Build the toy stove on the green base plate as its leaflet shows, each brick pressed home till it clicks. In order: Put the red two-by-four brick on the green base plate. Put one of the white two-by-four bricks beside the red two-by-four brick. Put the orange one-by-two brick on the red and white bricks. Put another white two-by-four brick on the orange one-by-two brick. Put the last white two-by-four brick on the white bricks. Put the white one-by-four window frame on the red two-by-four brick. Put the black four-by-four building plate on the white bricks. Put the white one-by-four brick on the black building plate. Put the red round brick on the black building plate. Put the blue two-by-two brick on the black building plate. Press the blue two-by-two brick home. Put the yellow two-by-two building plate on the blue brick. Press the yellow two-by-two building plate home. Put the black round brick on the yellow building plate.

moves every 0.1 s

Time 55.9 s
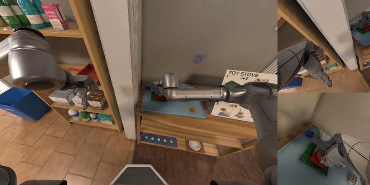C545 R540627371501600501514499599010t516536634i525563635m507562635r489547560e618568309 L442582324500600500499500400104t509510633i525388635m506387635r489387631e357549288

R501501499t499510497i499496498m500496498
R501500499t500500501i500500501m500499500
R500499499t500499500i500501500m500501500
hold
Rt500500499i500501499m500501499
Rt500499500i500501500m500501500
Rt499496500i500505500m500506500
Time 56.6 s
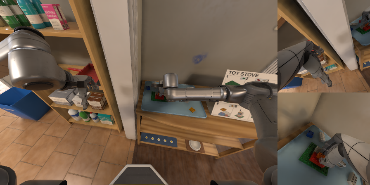C545 R540627371501600501514499599015t516533634i525565635m507564635r489547560e618568309 L442582323500600500499500400104t509510633i525388635m506387635r489387631e357549288

R501499499t499495500i500506500m500507500r500498505
Rt499497500
Rr500499506
Rt500501500r500499506
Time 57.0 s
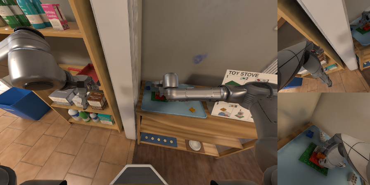C545 R540627371501600501514499599025t515529634i525571635m507571635r489545565e618568309 L442582323500600500499500400104t509510633i525388635m506387635r489387631e357549288

Rr500499505
Rr500498504
Rr500499502
hold
hold
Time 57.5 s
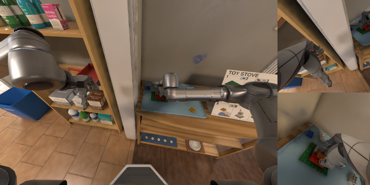C545 R540627371501600501514499599025t515530634i525571635m507571635r489543571e618568309 L442582323500600500499500400104t509510633i525388635m506387635r489387631e357549288

R500492499t499495500i500505500m500504500
R502484499t499492500i500508500m500508500
R510479498500502500500t498489500i500511500m500511500
R521478496500505500500t498489500i500511500m500511500
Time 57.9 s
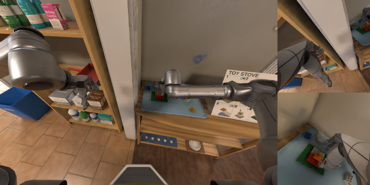C545 R542621371501600501516499599043t514521634i525580635m507581635r489543571e619565308 L442583323500600500499500400104t509510633i525388635m506387635r489387631e357549288

R534482495500511500500t498489500i500511500m500511500e519483486
R544487493500515500500t498489500i500511500m500511500
R549491493499518500500t498489500i500511501m500511501
R550495493499518500500
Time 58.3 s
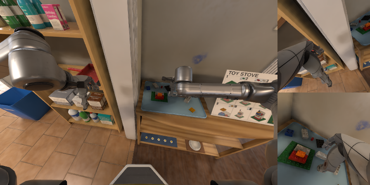C545 R560616368500600500536500593071t512508634i525595636m507595635r489543571e628560301 L442583323500600500499500400104t509510633i525388635m506387635r489387631e357549288

R550498493500519500500i500504500m500504500
R550500493500519500500e517491480
R549502493500518500500
R546505493500516500500
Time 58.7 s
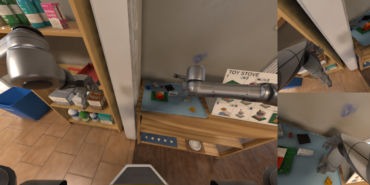C545 R578615366500600500557500582075t511505634i525597636m507597635r489543571e636555292 L442582323500600500499500400104t509510633i525388635m506387635r489387631e357549288

R539507494500514500500
R531510495499511500500
R520510497499506499500
R511509498500502499500
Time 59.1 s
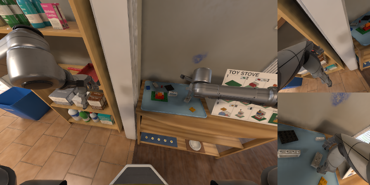C545 R591620364500600500569500573075t511505634i525597635m507597635r489543571e639555286 L442582323500600500499500400104t509510633i525388635m506387635r489387631e357549288

R504506499
R501502499
hold
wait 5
R499505500
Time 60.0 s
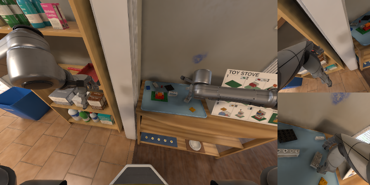C545 R592621364500600500569500573075t511505634i525597635m507597635r489543571e640556285 L442582323500600500499500400104t509510633i525388635m506387635r489387631e357549288

R499511500501501500500
R500516499
R501517499500501500500e497508503
R500516499e497507503
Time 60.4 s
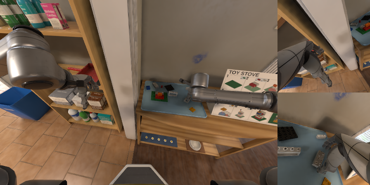C545 R592626364500600500569500572075t511505634i525597635m507597635r489543571e639560286 L442582323500600500499500400104t509510633i525388635m506387635r489387631e357548288

R499514499
R499511499
R500507499
hold
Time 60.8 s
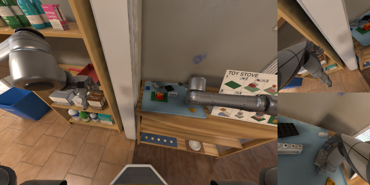C545 R592633365500600500570500572075t511505634i525597635m507597635r489543571e638563286 L442583323500600500499500400104t509510633i525388635m506387635r489387631e357549288

hold
hold
Rt501503500i500497500m500496500
Rt501504500i500495500m500495500
Rt501504500m500495500
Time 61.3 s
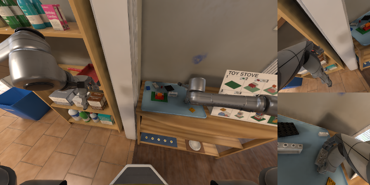C545 R592633364500600500570500572070t511507634i525594635m507594635r489543571e638563286 L442583323500600500499500400104t509510633i525388635m506387635r489387631e357549288

Rt501504500i500495500m500495500
Rt501504500i500495500m500495500
Rt501504500i500495500m500495500
Rt501504500i500495500m500495500
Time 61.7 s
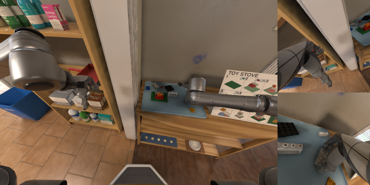C545 R592633364500600500570500572061t512511634i526588636m507588635r489543571e638563286 L442583323500600500499500400104t509510633i525388635m506387635r489387631e357549288

Rt500501500i500499500m500499500
Rt501518498i499493499m500493498r500500498
Rt503535494i499485498m500485497r500500497
Rt504546488i498479496m499479494r500500497
Rt504544488i498478496r500500497
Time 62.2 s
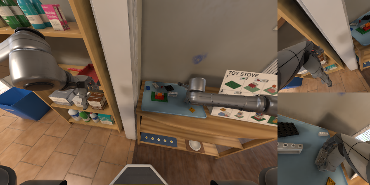C545 R592633364500600500570500572057t513514634i525587635m507587635r489543568e638563286 L442583323500600500499500400104t509510633i525388635m506387635r489387631e357549288

Rt504545487i498476495m499476493r500500497
Rt504545487r500500497
R500495499t504545487r500500497
R500490499t504545487r500501497
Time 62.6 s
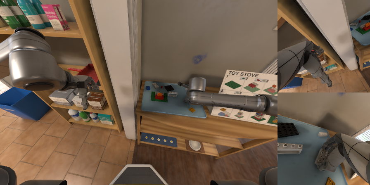C545 R592632364500600500570500572057t513514634i526587635m507587635r489543564e638563286 L442583323500600500499500400104t509510633i525388635m506387635r489387631e357549288

R496484500500497500500t504545487r500501497
R490481502500492500500t504545487
R484480503500485500500t504545487r500501498
R479482504500477500500t504545487
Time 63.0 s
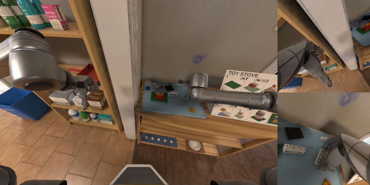C545 R587625366500600500558500581057t512514634i526587635m507587635r489545561e639560286 L442583323500600500499500400104t509510633i525388635m506387635r489387631e357549288

R476484505500472500500t504545487r500501499e501488500
R475486506500469500500t504545487r500502499e502489498
R475488506500468501500t504545487e502488498
R475489505500467501500t504545487
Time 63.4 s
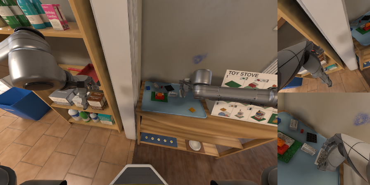C545 R577619368501600500518500598057t512514634i526587635m507587635r489547560e640554285 L442582323500600500499500400104t509510633i525388635m506387635r489387631e357548288

R475491505500467501500t504545487
R475490506500467501500t504545487
R475492506500467501500t504545487
R475493505500467501500t504545487
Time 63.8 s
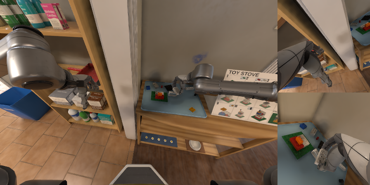C545 R568616371501600499477501597057t512514634i526587635m507587635r489547560e639550287 L442582323500600500499500400104t509510633i525388635m506387635r489387631e357549288

R476493506501468501500t504545487m499477494
R476494506500468501500t504545487
R475495505500467501500t504545487e487486519
R474496505500467501500t504545487
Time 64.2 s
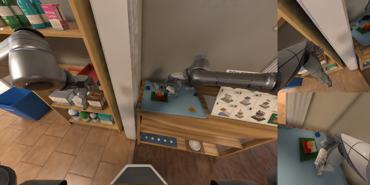C545 R557616374501600500431501573057t512514634i526587635m507587635r489547560e635548292 L442584323500600500499500400104t509510633i525388635m506387635r489387631e357550288

R475497506500468501500t504545487
R475500506500468501500t504545487
R474501506500468500500t504545487
R474505505500470500500t504545487
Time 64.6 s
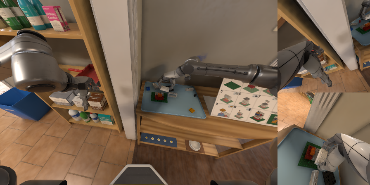C545 R546617376500600500406500535057t512514634i526587635m507587635r489547560e627547302 L442584323500600500499500400104t509510633i525388635m506387635r489387631e357550288

R478510504500476500500t504545487
R484517503500484500500t504545487
R491520501500492500500t504545487i498477496
R496517500t504545487
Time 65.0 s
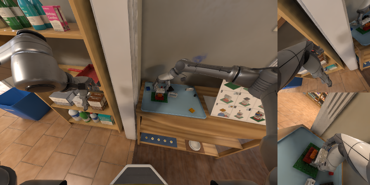C545 R541624378500600500401500516057t512514634i526587635m507587635r489547560e620554310 L442584323500600500499500400104t509510633i525388635m506387635r489387631e357550288

R500509499t503545487
R501503499t503545487
Rt503545487
Rt503545487
Rt503545487
Rt503545487
Rt503545487
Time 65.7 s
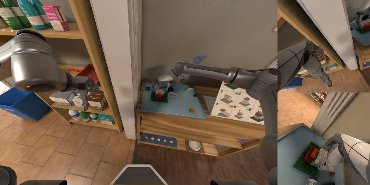C545 R541626378500600500401500516057t512514634i526587635m507587635r489547560e619556310 L442584323500600500499500400104t509510633i525388635m506387635r489387631e357550288

R501499498t503545487
Rt503545487
Rt503545487
Rt503545487
Rt503545487
Rt503545487
R499500497t503545487
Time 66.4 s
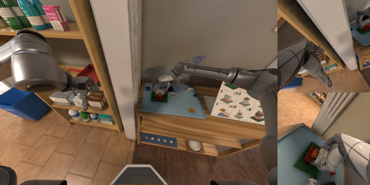C545 R541626378500600500401500516057t513514634i526587635m507587635r489547560e619556310 L442584323500600500499500400104t509510633i525388635m506387635r489387631e357550288

R498500496t503545487
R498501495501500500500t503545487
Rt503545487
R499501497t503545487
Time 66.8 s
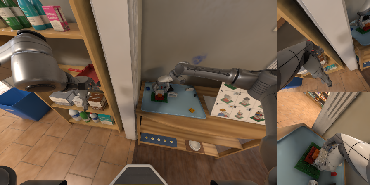C545 R540626376500600501401500516057t512514634i526587635m507587635r489547560e620556309 L442584323500600500499500400104t509510633i525388635m506387635r489387631e357550288

R500501498t503545487
R500502499t503545487
R500502499t503545487
R500503499t503545487
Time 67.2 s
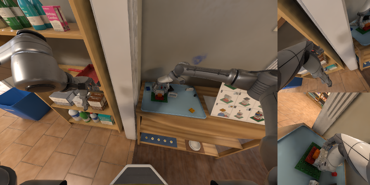C545 R540627376500600501401500516057t512514634i526587635m507587635r489547560e620556309 L442584323500600500499500400104t509510633i525388635m506387635r489387631e357550288

R500505499t503545487
R500507499t503545487
R501509499t503545487
R501511499t503546487
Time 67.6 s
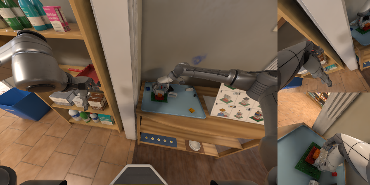C545 R540628377500600501401500516057t512513634i526586635m507587635r489547560e620557310 L442584324500600500499500400104t509510633i525388635m506387635r489387631e357550288

R501513499t505546487
R501514499t505546487
R501514499t505546487
Rt505546487
